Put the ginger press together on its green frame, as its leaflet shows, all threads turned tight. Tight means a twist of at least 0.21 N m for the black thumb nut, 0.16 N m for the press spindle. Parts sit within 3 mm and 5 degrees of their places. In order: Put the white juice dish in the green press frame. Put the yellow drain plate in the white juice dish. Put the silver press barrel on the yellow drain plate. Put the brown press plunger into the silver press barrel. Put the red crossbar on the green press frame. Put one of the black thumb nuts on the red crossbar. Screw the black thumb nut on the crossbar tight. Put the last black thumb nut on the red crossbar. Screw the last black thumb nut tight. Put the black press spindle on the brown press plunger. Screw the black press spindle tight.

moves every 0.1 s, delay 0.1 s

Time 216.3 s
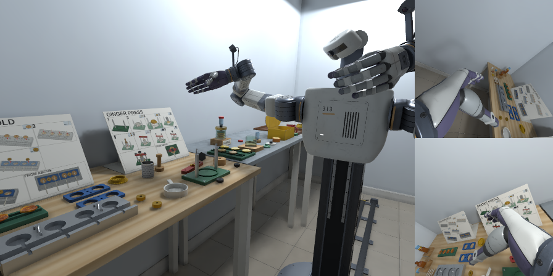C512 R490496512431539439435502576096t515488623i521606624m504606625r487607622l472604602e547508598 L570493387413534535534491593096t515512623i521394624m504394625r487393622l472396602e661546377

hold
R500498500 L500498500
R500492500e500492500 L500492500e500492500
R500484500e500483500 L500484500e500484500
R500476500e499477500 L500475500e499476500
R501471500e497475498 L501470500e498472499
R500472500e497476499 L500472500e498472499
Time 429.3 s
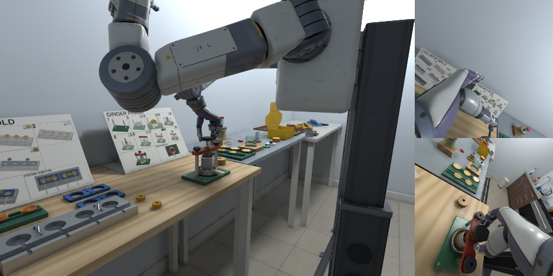C512 R501550504501600499569500573051t515514624i524579625m507579625r490540566l479539560e529467541 L446442455517534593598491485096t515512623i521394624m504394625r487393622l472396602e467498368

R500500500500441500500
R500499500500442501500e508477506
R500500500500442501500
R500500500500442500500
R501500500500442500500e528489524
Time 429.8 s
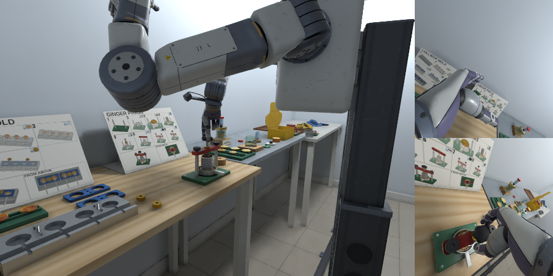C512 R501550505500600500468500595051t515514624i524579625m507579625r490540566l479539560e533456544 L446442455517534593598491485096t515512623i521394624m504394625r487393622l472396602e467498368

R501500500499442500500e543503537
R501500500499442500500e559521546
R500500500499441500500e572531548
R500500501499442501500e574527540
R499500502499442502500t500505500i500495500m500495500
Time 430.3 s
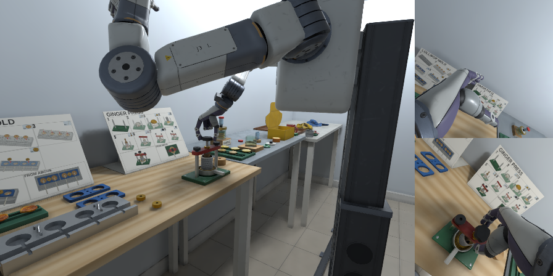C512 R501550504502600500404502527051t515514624i524579625m507579625r490540566l479539560e559463563 L446442456517534593598491485096t515512623i521394624m504394625r487393622l472396602e467497368

R499500502499441501500
R498499501499453501500t500505500i500495500m500495500
R498499501499474501500t500504500i500501500m499500500
Rt500504500m500501500
Rt500505499i500498500m500497499
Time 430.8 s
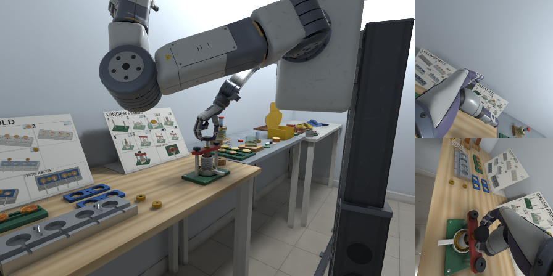C512 R501550504501600500406501465042t516518625i524575625m506576625r490540566l479539560e569457566 L446442455517534593598491485096t515512623i521394624m504394625r487393622l472396602e467497368

Rt500515497i499491499m500491498r500500498l500500498
R498500501500504500500t501523494i499487498m499487497r500500497l501500497
R498500500500522500500t501524493m499487496
R499500500500542500500t501526493i498488497m500487496r500500497l501501497e499542503
R499500501500556500500r500500497
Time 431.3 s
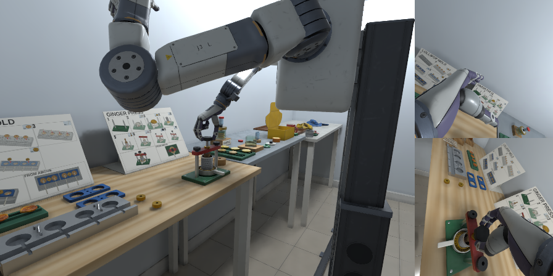C512 R501550504501600500402501482037t516521624i524572625m506573625r490540563l479539557e569459567 L446442455517534593598491485096t515512623i521394624m504394625r487393622l472396602e467497368

R499500501501559500500r500500497l500500498
R499500501501559500500r500500497l500500498e449521479
R500500501501559500500e446515474
R500500501501559500500i499489498r500501497l500501498
R501500501501559499500e452509469
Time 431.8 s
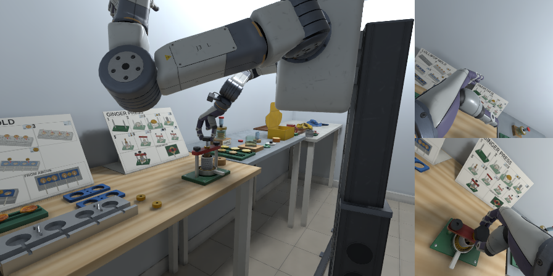C512 R501550504500600499437501577037t515521624i524572625m507573625r491540558l479540553e549476558 L446442455517534593598491485096t515512623i521394624m504394625r487393622l472396602e467497368

R501500501501559499500e454489469
R501500501501559499500r499501499l500501499e456472467
R501500500501559499500e464468469 Le500499500
R502500500500560499500e474473474
R502500500500559500500t503525493i498488497r500502499l500500499e486489485
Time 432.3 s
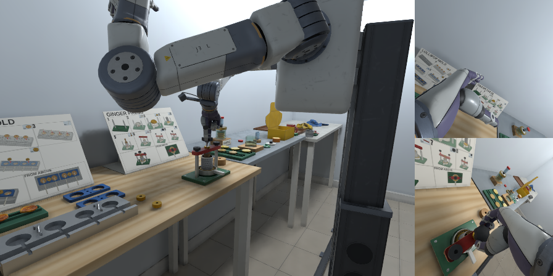C512 R500550504500600500519500598037t515521624i524572625m507574625r490542556l478542552e533469545 L446442455517534593598491485096t515512623i521394624m504394625r487393622l472396602e467498368

R502500500500558500500
R502500499500558499500
R501500499499558499500
R501500499499559499500
R501500499500559500500e515510515
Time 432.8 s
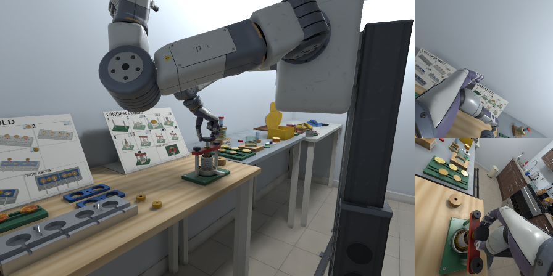C512 R501551505500600500595500530037t517521624i524573625m507574625r490543556l478542551e532472544 L446442456517534593598491485096t515512623i521394624m504394625r487393622l472396602e467498368

R501500499500559500500
R501500498500559500500
R501500498500558500500
R501500498500559500500
R500500498500559500500t500525493
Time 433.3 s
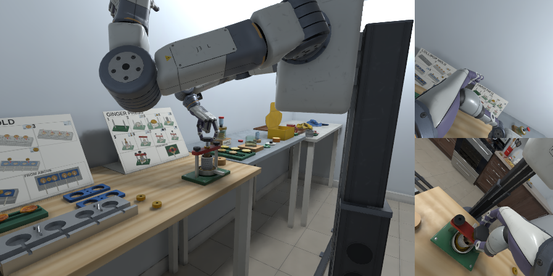C512 R501551505500600500584500445037t517521624i524573625m507573625r490543556l478542551e541475552 L446442456517534593598491485096t515512623i521394624m504394625r487393622l472396602e467498368

R500500498500559500500
R500500499500558500500
R500500499500558500500t499519495i499491498m499490497
R499500499500559501500t500507499i500497500m500497499
R499500499500555501500t501499500i500501500m500501500
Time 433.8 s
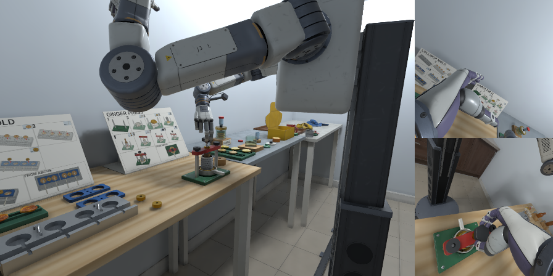C512 R501551505501600500502500400038t516520624i524572625m506573625r490543556l478542551e561476564 L446442456517534593598491485096t515512623i521394624m504394625r487393622l472396602e467498368

R499500499499537501500t501497500i500504500m500503500
R499500499499517500500t501496500i500505500m500505500
Rt500495500i500505500m500505500r500498504l500499504
R499500500t499496500i499503500m500503500l500499503
Rt498498500r500498507l501498506
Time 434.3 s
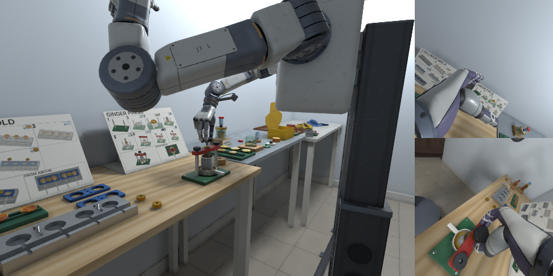C512 R501551504501600500460500408049t517515624i524578625m507579625r490542558l478541553e572473568 L446442456517534593598491485096t515512623i521394624m504394625r487393622l472396602e467498368

Rt498500500r500499504l501500503
R500500500500496500500r500500504l500500503
R500501501500478500500r500500502l500500502
R500501501500458500500r500500502
R499500500500445500500r500500502
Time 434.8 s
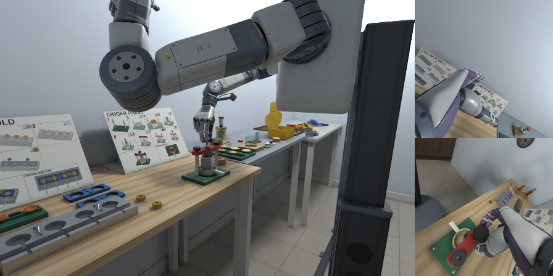C512 R501551505500600500476500403051t515514624i524579625m507580625r490541564l478540558e570473567 L446442456517534593598491485096t515512623i521394624m504394625r487393622l472396602e467498368

R499500499499442500500l501500501
R499500499499440500500r500499501
R500500499500440500500
R500500499500441500500e454496473
R500500500501442500500
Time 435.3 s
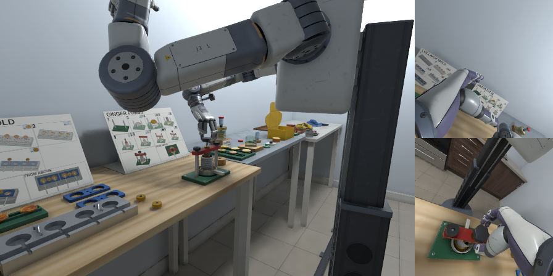C512 R501551504500600499566499425051t515514624i524579625m507580625r490540566l479540559e551478559 L446442456517534593598491485096t515512623i521394624m504394625r487393622l472396602e467498368

R500500500501441500500
R500500500501441500500
R500500500501441500500
R500500500500440500500e478486480
R500500501500441500500e480476482
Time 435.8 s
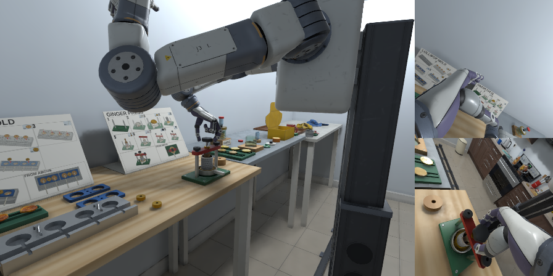C512 R501551504500600499599500513051t515514624i524579625m507580625r490540566l479540559e534475546 L446442456517534593598491485096t515512623i521394624m504394625r487393622l472396602e467498368

R500499501500441500500
R500500500500441501500e492477491
R500500500500441500500
R500500500500441500500
R500500500500442500500
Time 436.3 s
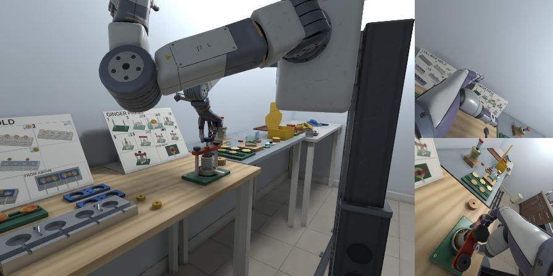C512 R501551505500600499545500590051t515514624i524579625m507580625r490540566l479540559e529465540 L446442455517534593598491485096t515512623i521394624m504394625r487393622l472396602e467497368

R501500500500442501500e512485511
R500499500500442501500
R500500500500441500500
R500500500500442500500e534493530
R501500500499442500500e548508538
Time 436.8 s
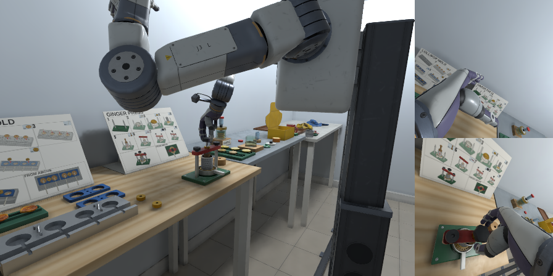C512 R501551504501600500450501587051t515514624i524579625m507580625r490540566l479540559e535457546 L446442456517534593598491485096t515512623i521394624m504394625r487393622l472396602e467497368

R501500500499442501500e564523546
R500500501499442501500e573528544
R500500502499443501500t500505500i500495500m500495500e574527536
R499500502500444501500
R499500501499445501500t500505500i500495500m500495500
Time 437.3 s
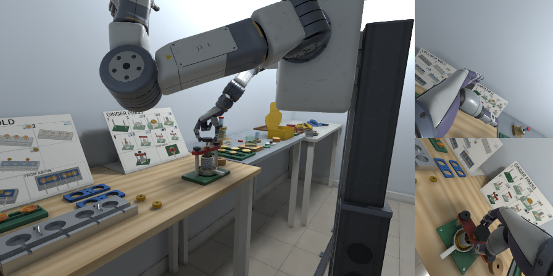C512 R501551504501600500400501500044t515517624i524576625m507577625r490540566l479540559e567465566 L446442456517534593598491485096t515512623i521394624m504394625r487393622l472396602e467498368

R498499500499461501500t500504500i500501500m499500500
Rt500504500i500501500m500501500
Ri500498500m500498500
Rt501514497i499492499m500492498r500501498l500500498
Rt502523494i499488498m500488497r500500497
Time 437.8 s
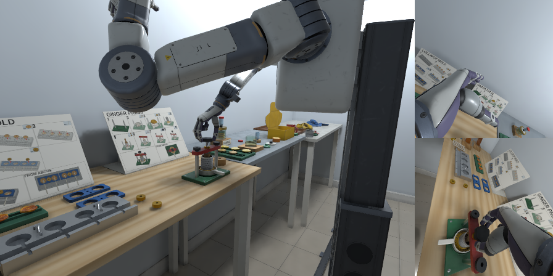C512 R501551504501600500406500466041t515519625i524574625m506575626r490540566l479540559e570459567 L446442455517534593598491485096t515512623i521394624m504394625r487393622l472396602e467497368

Rt502525493i499488497m500487496r500500497l500500497
R499500501500502500500t502526492i499487497r500500497
R499500500500519500500t502528492m499487496r500500497l501501498
R499500500500539500500r500500497l501501498e499540503
R499500501500554500500r500500497l500501498
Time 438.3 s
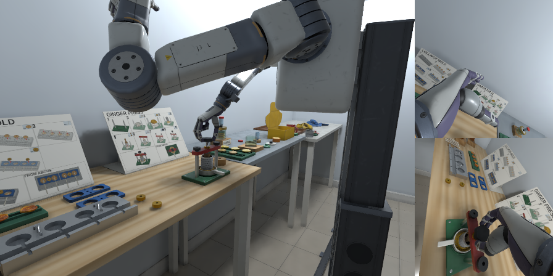C512 R501551504501600500402501479037t515521624i524572625m506574625r490540561l479540555e570461567 L446442455517534593598491485096t515512623i521394624m504394625r487393622l472396602e467497368

R499500501500558500500
R499500501501558500500i498487497r500501497l500500498e452522481
R499500501501557500500
R500500501501557499500l500501498e450518473
R500500501501557499500t501528491r499501499e451509470
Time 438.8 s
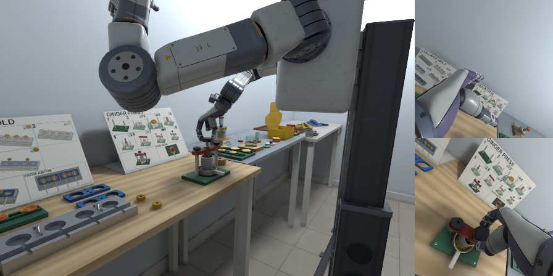C512 R501551504500600499426501567037t516521624i524573625m506574625r490541557l479541552e556477561 L446442455517534593598491485096t515512623i521394624m504394625r487393622l472396602e467497368

R501500500501558499500e450492467
R501500500501558499500t501525493i498488498m500488496r500501499e453475466
R501500501501558499500t500519495i498491498m500491497r500502499e460467468
R501500501500557499500t500520495i498490498m500490497e470470473 Le500500499
R502500501500557500500t500523494i498488498m500488497e480478479
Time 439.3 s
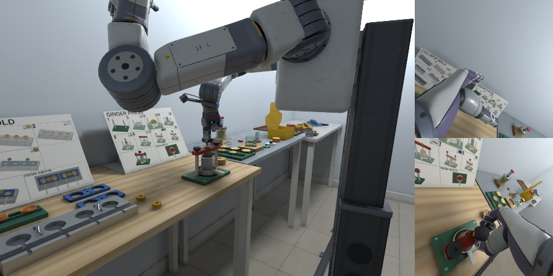C512 R501551504500600500512500599038t516521624i524573625m506574625r490543556l478542551e534472546 L446442455517534593598491485096t515512623i521394624m504394625r487393622l472396602e467497368

R502500500500558500500t501526492i499487497m500487496e490492489
R502500500500558499500t501528492i498486497
R502500499499558499500
R502500499499557499500
R502500499500557500500
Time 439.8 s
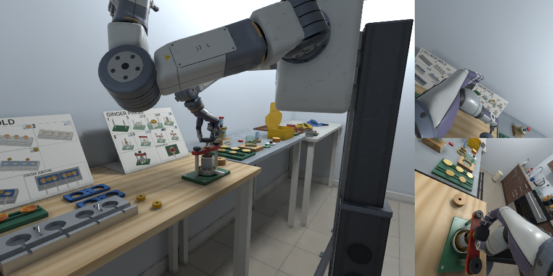C512 R501552505500600500588500547037t516521624i524573625m506574625r490543556l478542551e530470542 L446442456517534593598491485096t515512623i521394624m504394625r487393622l472396602e467497368

R502500498500557500500e516509516
R501500498500557500500
R501500498499557500500
R501500498499555500500e534511526
R500500498499548500500
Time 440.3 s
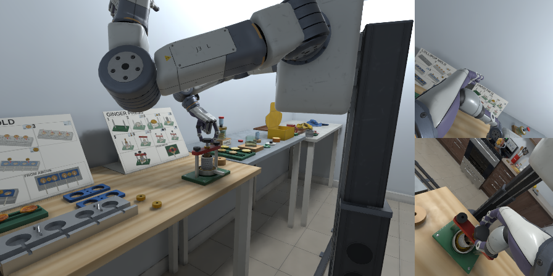C512 R501552505501600500590499456037t516521624i524573625m506574625r490543556l478542551e538474550 L446442456517534593598491485096t515512623i521394624m504394625r487393622l472396602e467497368

R500500498500539501500
R500500497500534501500
R499500497500532501500
R498500497499532501500
R498499497499530501500t508528492m499486496
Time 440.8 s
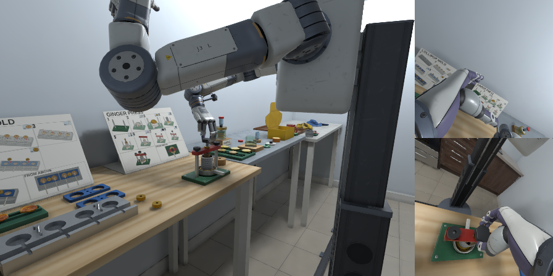C512 R501552505501600500547500412037t510521624i524572625m507574625r490543556l478542551e552477559 L446442456517534593598491485096t515512623i521394624m504394625r487393622l472396602e467497368

R498499497500522501500
Rt511528492i498488497m499486495
Rt514528492
hold
Rt516529492i497489497
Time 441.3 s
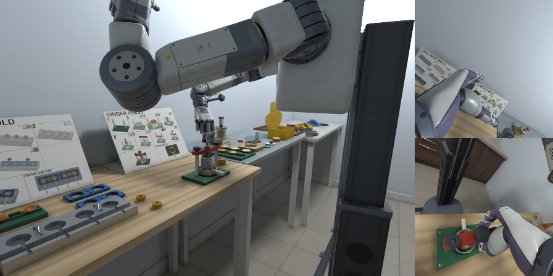C512 R502552505502600500525499403036t508521624i525571625m507574625r490543556l478542551e558477563 L446442456517534593598491485096t515512623i521394624m504394625r487393622l472396602e467497368

Rt509516497i498494499m499492498
Rt500502500i500499500m500499500
Rt499498500i500502500m500502500
Rt499497500i500504500m500504500
Rt501492500i499509500m500509500r500499502l500499501
Rt504492500i499509500m499505500r500498504l500498503
Rt505496500i499505500r500497505l501498506
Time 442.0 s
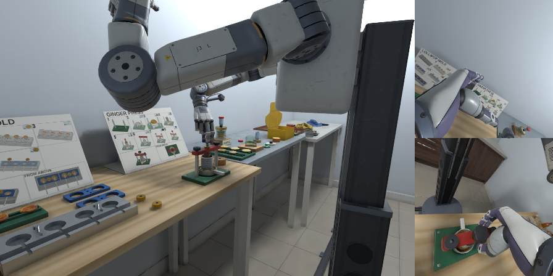C512 R501552504501600500524500403047t508516624i525576625m507579625r490543556l478542551e558477563 L446442455517534593598491485096t515512623i521394624m504394625r487393622l472396602e467497368

Rt505500500r500499506l500500504
Rl500500503
Rr500500504l500500502
Rr500500502
Rr500500502
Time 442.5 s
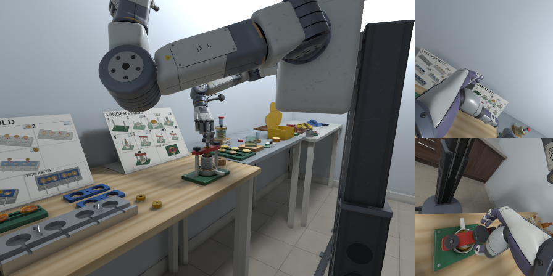C512 R501552504500600500524500403054t514512624i524581625m506581625r490541564l478540558e558477563 L446442456517534593598491485096t515512623i521394624m504394625r487393622l472396602e467497368

Rl501500501
R501499500
R501489500
R502476500l500499501
R511466498
R523465495
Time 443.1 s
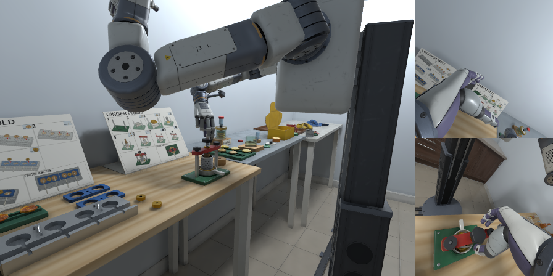C512 R502544504500600500524500403054t514512624i524581625m506581625r490541566l479539560e561473564 L446442456517534593598491485096t515512623i521394624m504394625r487393622l472396602e467497368

R532467493
R535471493
R531477494
R523483495
R513490497
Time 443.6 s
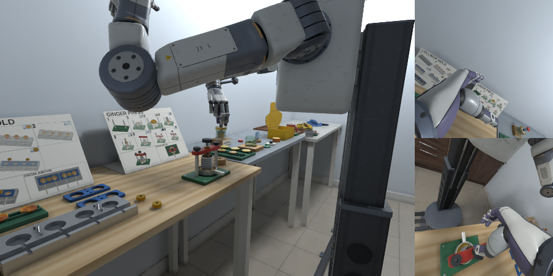C512 R517531502500600500524500403054t514512624i524581625m506581625r490541566l479539560e573467568 L446442456517534593598491485096t515512623i521394624m504394625r487393622l472396602e467497368

hold
hold
hold
hold
hold
hold
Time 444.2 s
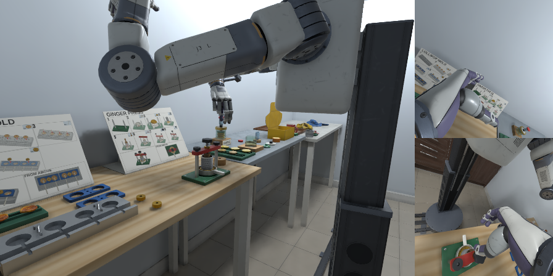C512 R518530501500600500524500403054t514512624i524581625m506581625r490541566l479539560e574467568 L446442456517534593598491485096t515512623i521394624m504394625r487393622l472396602e467497368

R499500499
hold
hold
hold
hold
hold
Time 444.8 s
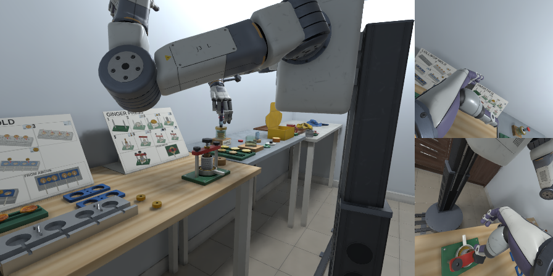C512 R518530501500600500524500403054t514512624i524581625m506581625r490541566l479539560e574467568 L446442456517534593598491485096t515512623i521394624m504394625r487393622l472396602e467497368

hold
hold
hold
hold
hold
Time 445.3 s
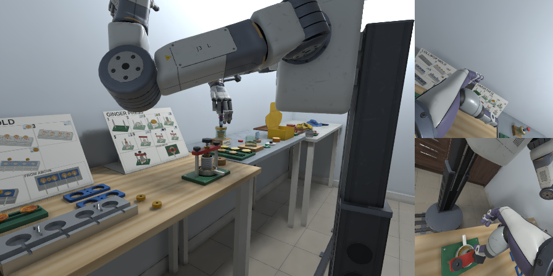C512 R518530501500600500524500403054t514512624i524581625m506581625r490541566l479539560e574467568 L446442456517534593598491485096t515512623i521394624m504394625r487393622l472396602e467497368

done
